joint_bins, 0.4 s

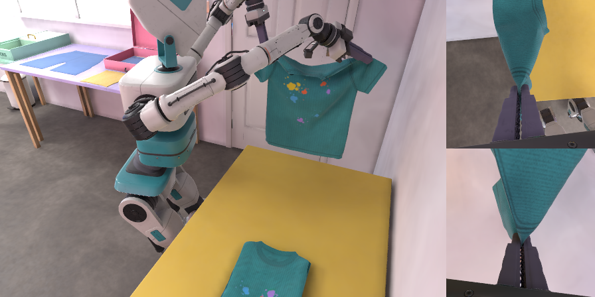R joints 118 -10 -97 30 -89 49 -121, 750 100 471, 82 33 -47, -9 88 47, 3. L joints 145 43 -96 95 -58 104 43, 405 197 450, 29 -7 -95, -23 -97 0, 4. Torso joints 312. Base. Camera 434 -1054 811, -14 83 -54, 99 15 -1

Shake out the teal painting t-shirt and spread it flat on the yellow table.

125 132 122 138 120 117 150 10 123 137 129 134 124 124 115 13 128 128 128 128
